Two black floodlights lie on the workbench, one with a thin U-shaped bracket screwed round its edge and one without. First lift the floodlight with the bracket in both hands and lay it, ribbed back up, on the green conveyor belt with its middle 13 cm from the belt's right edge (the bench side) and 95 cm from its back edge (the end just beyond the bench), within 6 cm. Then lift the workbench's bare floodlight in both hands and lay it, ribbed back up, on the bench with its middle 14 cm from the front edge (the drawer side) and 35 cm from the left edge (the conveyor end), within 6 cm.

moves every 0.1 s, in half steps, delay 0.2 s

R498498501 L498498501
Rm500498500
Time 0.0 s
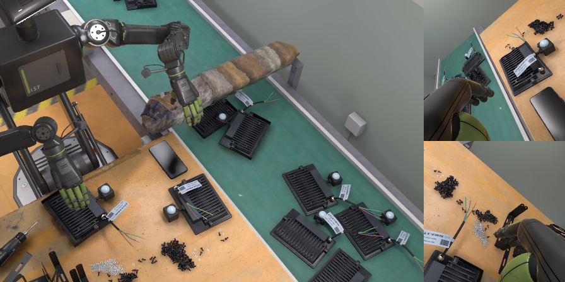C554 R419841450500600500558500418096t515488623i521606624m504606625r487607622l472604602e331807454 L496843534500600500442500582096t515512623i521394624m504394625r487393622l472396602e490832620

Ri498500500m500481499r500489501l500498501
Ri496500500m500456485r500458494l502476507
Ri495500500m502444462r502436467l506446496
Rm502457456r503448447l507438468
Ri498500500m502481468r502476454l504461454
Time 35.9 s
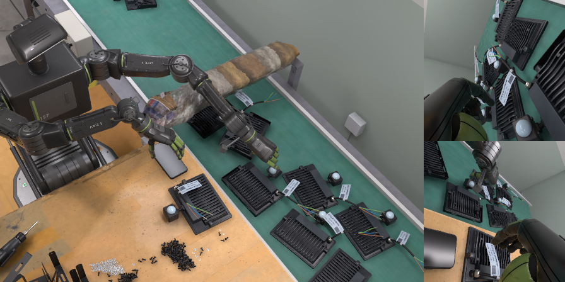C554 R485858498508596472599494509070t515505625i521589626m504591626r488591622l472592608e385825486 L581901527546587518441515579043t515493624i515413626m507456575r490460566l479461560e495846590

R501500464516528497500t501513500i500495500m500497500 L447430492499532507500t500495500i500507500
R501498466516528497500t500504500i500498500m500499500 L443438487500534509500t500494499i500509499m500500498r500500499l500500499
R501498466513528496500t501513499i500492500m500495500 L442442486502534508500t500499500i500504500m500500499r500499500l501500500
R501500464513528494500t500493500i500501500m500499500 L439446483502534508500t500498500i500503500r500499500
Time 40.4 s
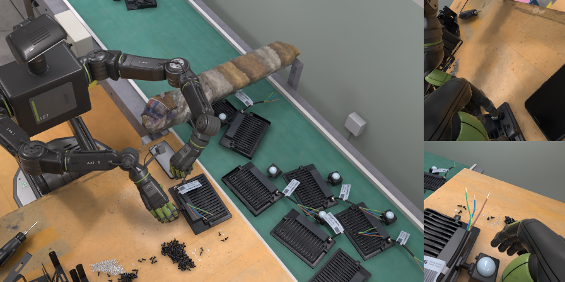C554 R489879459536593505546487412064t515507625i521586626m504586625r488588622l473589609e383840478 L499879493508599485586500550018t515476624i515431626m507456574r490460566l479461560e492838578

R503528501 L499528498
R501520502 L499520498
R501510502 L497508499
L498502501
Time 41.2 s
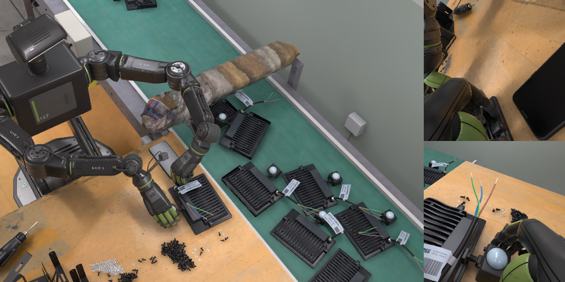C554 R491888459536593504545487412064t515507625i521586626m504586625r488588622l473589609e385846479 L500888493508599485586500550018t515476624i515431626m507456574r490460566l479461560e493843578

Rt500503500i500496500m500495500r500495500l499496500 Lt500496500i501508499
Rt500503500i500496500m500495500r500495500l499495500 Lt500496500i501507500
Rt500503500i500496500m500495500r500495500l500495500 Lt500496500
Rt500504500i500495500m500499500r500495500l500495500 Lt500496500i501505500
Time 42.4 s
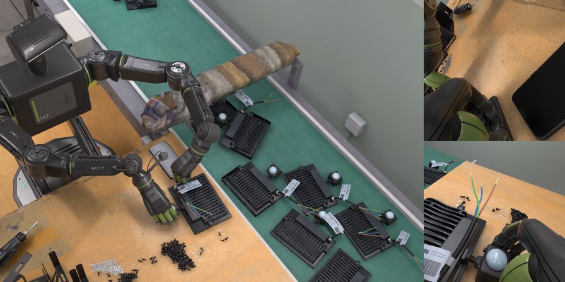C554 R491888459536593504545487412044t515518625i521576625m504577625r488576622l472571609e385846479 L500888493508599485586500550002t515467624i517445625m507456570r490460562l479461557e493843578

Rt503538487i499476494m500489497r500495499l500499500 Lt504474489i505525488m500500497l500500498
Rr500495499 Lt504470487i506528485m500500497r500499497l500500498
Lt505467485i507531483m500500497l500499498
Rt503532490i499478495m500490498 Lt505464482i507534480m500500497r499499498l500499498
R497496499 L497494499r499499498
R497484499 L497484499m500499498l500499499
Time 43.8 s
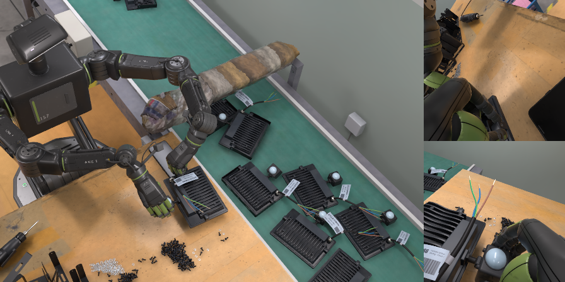C554 R485874459536593505545487412041t515519624i521575626m504576626r487574621l472571609e380839475 L495874493508599485586500550002t515467624i516445625m507455563r490457556l478458551e492836579

R397496503500498500500e414494450 L398490504
R397498503e409494457 L395494504498498501500
R394498502e408496464 L393496503
R394498502e408498471 L394494502
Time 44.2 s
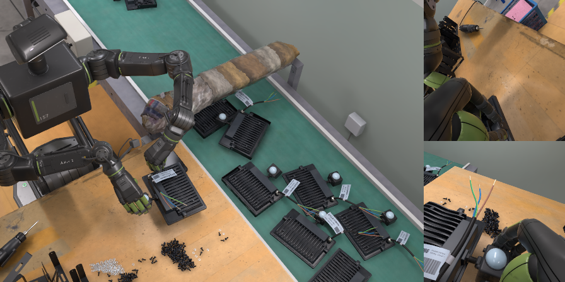C554 R466871459536593506546487412041t515519624i520575626m504576626r487574621l472570609e362836464 L475871494509599485586500550002t515467624i516445625m507455562r490457556l478458551e492833583

R394498502e406502476 L394494502
R395498504e403502482 L393494503
R395500504498498501500e402502489 L393496504500498500500
R399502502 L397498503
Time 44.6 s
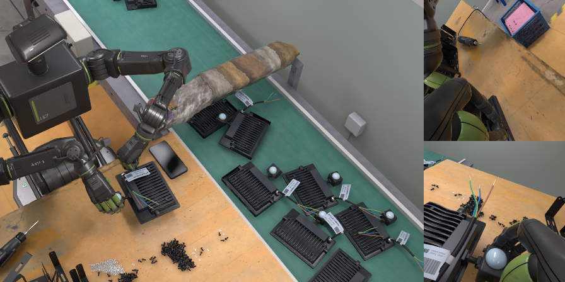C554 R443871460536593506546488412041t515519624i520575626m504576626r487574621l472570609e341835457 L452871494509599485586500551002t515467624i516445625m507455562r490457556l478458551e491830582

R406508503 L403504502
R419518503499500498500 L418514504
R433526503 L433522503e484482470
R457540503 L457536503e489492477
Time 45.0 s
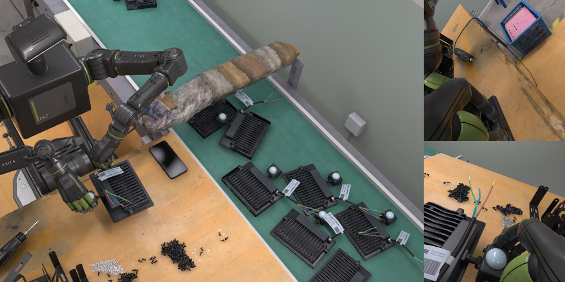C554 R422872460536593506547487413041t515519624i520575626m504576626r487574621l472570609e320836455 L430872495509599486585500552002t515467624i516445625m507455562r490457556l478458551e487824575

R477550502 L477546502e496506482
R493548503 L492544502e501512488
R499534503 L499532503
R499526503 L499524503
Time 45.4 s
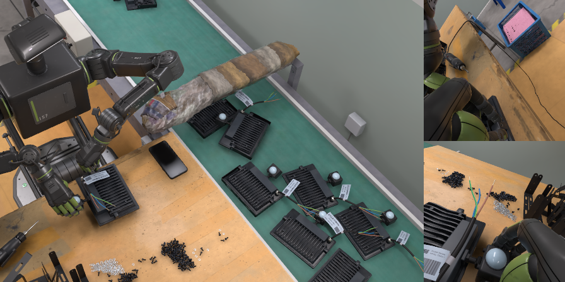C554 R411880460536593506547488413041t515519624i520575626m504576626r487574621l472570609e309842456 L420881495509599486585500552002t515467624i516445625m507455562r490457556l478458551e484823569

R499520503 L499518503
R501512502 L501510502
R501504502500500500500
hold
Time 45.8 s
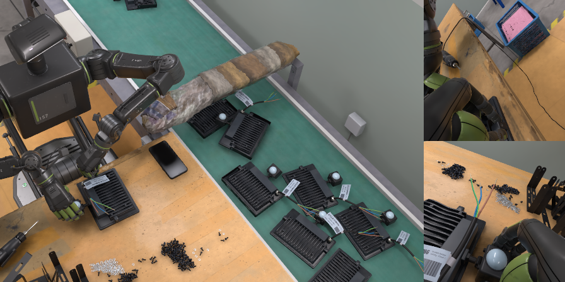C554 R411887460536593506547487413041t515519624i520575626m504576626r487574621l472570609e309845456 L419887495509599486585500552002t515467624i516445625m507455562r490457556l478458551e485825568

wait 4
L501496502
hold
Lt506463481i507533481
hold
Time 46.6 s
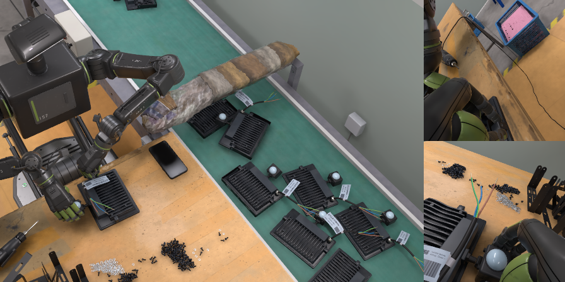C554 R411888460536593506547487413041t515519624i520575626m504576625r487574621l472570609e309846456 L420888495509599486585500552002t515467624i516445625m507455562r490457556l478458551e485826567

hold
Rt501520496i500487498m500494499r500498500 L501498502t502480493i503518492
Rt501500500i500499500m500499500r500499500 Lt500501500i500501500
Rt500498500i500502500m500502500r500502500l500502500 Lt500503500i500498500
Rt500496500i500504500m500504500r500504500l500505500 L500498500t500504500i500496500
Rt500490499i500510499m500511499r500511500l500515500 Lt500507499i499491499m500500502r500501502l500501501
Rt500490499i500510499r500511500 Lt500507500i499490499m500503504r500504504l501503503
Rt500495500i500504500m500503500r501505500 Lt500503500i499493500m500501505r500501505l500501504
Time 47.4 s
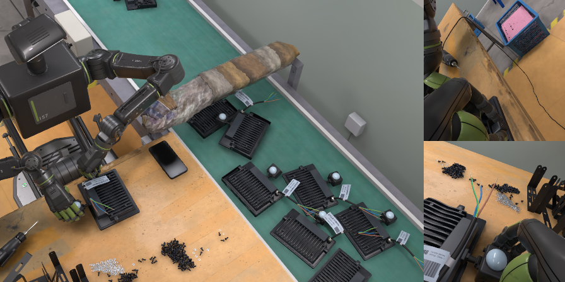C554 R411888460536593506547487413046t515516625i521578626m504578626r487576621l472572609e309846456 L420888495509599486585500552007t515470624i516442626m507455562r490457556l478458551e485826568

Lt500500501m499501508r500501503l500501503
R499490503t500502500 L499492503t500498500r500500506l500501506
R498478501t500502500 L499478503i500501500
R496462500 L500460504t500499500m500500502r500501505
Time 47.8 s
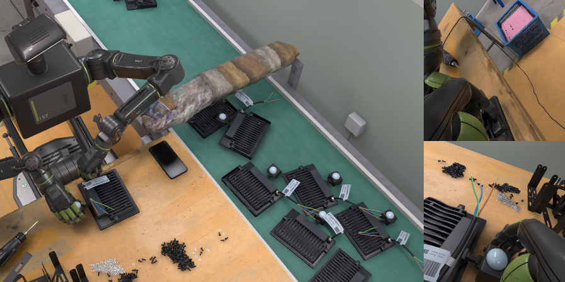C554 R411888460536593506547487413061t515508624i521585625m504585625r488585621l472585609e309846456 L420888495509599486585500552016t515475624i515432625m507457568r490459560l478460554e485826568

R494446501e494472505 L498446505m500500502r500500502l501500501
R491434500e490466507 L499436507m500500502e493472514
R488428497e486466509 L502428508
R483426493 L510424511
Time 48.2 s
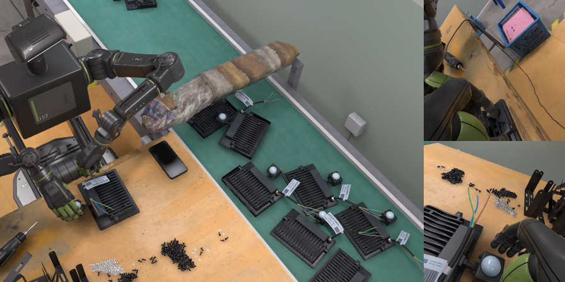C554 R411881460536593506547487413059t515510624i521584626m504584626r488584622l472586609e308842456 L420881495509599486585500552014t515474624i515433625m506457572r490460566l478461559e485823569

R475430485 L520428519
R469436482 L527436525
R468448480 L530448526
R472460483 L528462522
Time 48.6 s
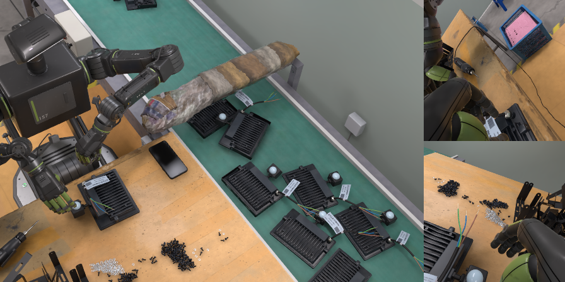C554 R407865458536593506547487413058t515510624i521584626m504584626r488584622l472586609e304836459 L422865498509599485585500552014t515473624i515433625m506457574r490460566l479461559e485818574

R478472486 L520474515
R487482491 L513484509e501494515
L506492504
L501496502
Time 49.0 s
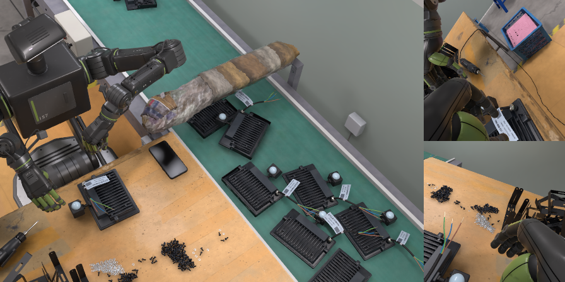C554 R400857454536593506547487413058t515510624i521584626m504584626r488584622l472586609e298835461 L428857502509599485585500552014t515473624i515433625m506457574r490460566l479461559e486818580

hold
hold
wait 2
R504500503
hold
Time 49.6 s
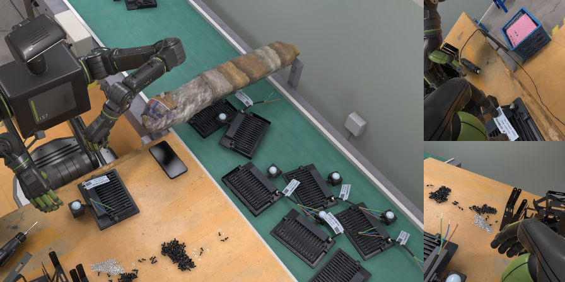C554 R400856453536593506547487413058t515510624i521584626m504584626r488584622l472586609e298835461 L428856502509599486585500552014t515473624i515433625m506457574r490460566l479461559e486817581

hold
hold
hold
hold
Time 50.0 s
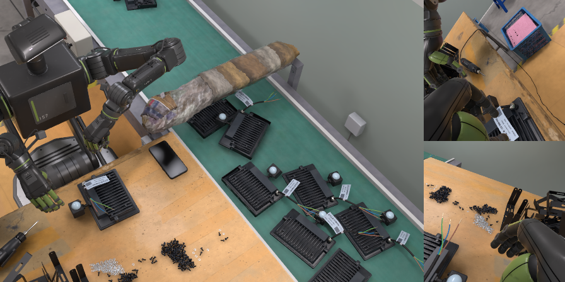C554 R400856454536593506547487413058t515510624i521584626m504584626r488584622l472586609e298835461 L428856502509599486585500552014t515473624i515433625m506457574r490460566l479461559e486817581

hold
hold
hold
hold
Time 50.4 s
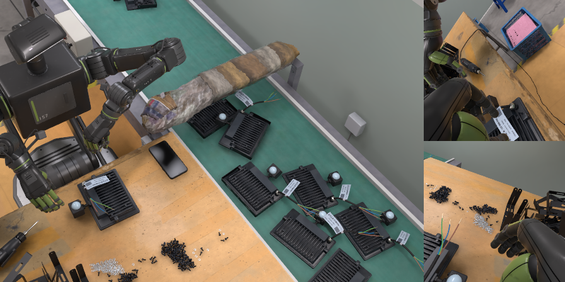C554 R400856454536593506547487413058t515510624i521584626m504584626r488584622l472586609e298835461 L428856502509599486585500552014t515473624i515433625m506457574r490460566l479461559e486817581

hold
hold
hold
hold
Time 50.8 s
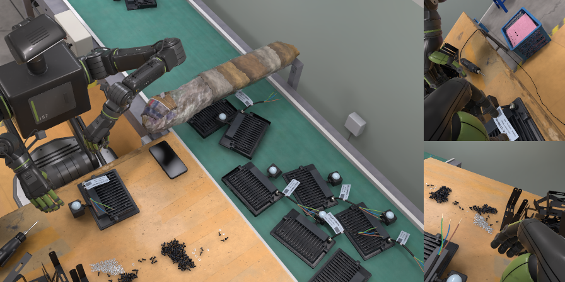C554 R400856454536593506547487413058t515510624i521584626m504584626r488584622l472586609e298835461 L428856502509599486585500552014t515473624i515433625m506457574r490460566l479461559e486817581

done
